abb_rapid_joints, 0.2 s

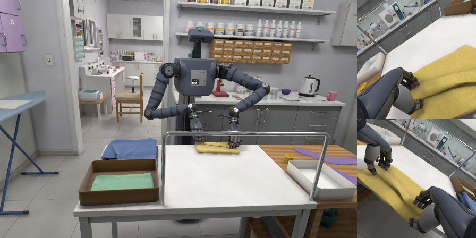R joints 5 25 -51 125 -16 -82 66, 400 -73 37, 13 12 -98, 98 -14 11, 34, tips 15 22 124, 21 72 125, 4 71 125, -13 72 122, -28 74 109. L joints 70 40 -108 108 19 -50 91, 503 93 28, 3 -14 -99, -98 21 -5, 34, tips 15 -22 124, 21 -71 125, 5 -71 125, -12 -72 122, -27 -73 109. Torso joints 743. Base. Camera 1665 -623 614, -91 28 -31, 28 96 4
T_ROB_R: MoveAbsJ [5.3,25.4,-51.0,125.4,-15.7,-82.2,66.4], vmax, fine, tool0;
T_ROB_R: g_MoveTo 33.9;
T_ROB_R: Set_thumb [14.8,22.5,124.3];
T_ROB_R: Set_index [21.2,71.7,125.2];
T_ROB_R: Set_middle [3.8,71.0,124.8];
T_ROB_R: Set_ring [-12.7,71.6,121.6];
T_ROB_R: Set_little [-27.6,73.7,109.1];
T_ROB_L: MoveAbsJ [69.7,40.3,-108.4,108.3,18.8,-49.9,91.3], vmax, fine, tool0;
T_ROB_L: g_MoveTo 34.0;
T_ROB_L: Set_thumb [14.9,-22.3,124.3];
T_ROB_L: Set_index [20.7,-71.1,125.2];
T_ROB_L: Set_middle [4.5,-71.4,125.2];
T_ROB_L: Set_ring [-12.4,-71.7,121.7];
T_ROB_L: Set_little [-27.1,-73.3,109.2];
Set_torso [743.2];
Set_base [0.0,0.0,0.0];

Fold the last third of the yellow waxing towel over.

T_ROB_R: MoveAbsJ [5.5,25.4,-50.6,124.5,-14.9,-81.7,66.2], vmax, fine, tool0;
T_ROB_R: g_MoveTo 34.4;
T_ROB_R: Set_thumb [14.6,21.9,124.6];
T_ROB_R: Set_index [21.2,71.0,126.0];
T_ROB_R: Set_middle [3.7,70.9,124.7];
T_ROB_R: Set_ring [-12.7,71.4,121.6];
T_ROB_R: Set_little [-27.6,73.9,109.1];
T_ROB_L: MoveAbsJ [69.7,40.2,-108.4,108.2,18.9,-49.8,91.3], vmax, fine, tool0;
T_ROB_L: Set_thumb [14.9,-22.4,124.3];
T_ROB_L: Set_index [20.9,-71.4,125.3];
T_ROB_L: Set_middle [4.7,-71.3,125.2];
T_ROB_L: Set_ring [-12.6,-72.3,121.1];
T_ROB_L: Set_little [-27.0,-73.4,109.2];
Set_base [-0.1,0.0,0.0];
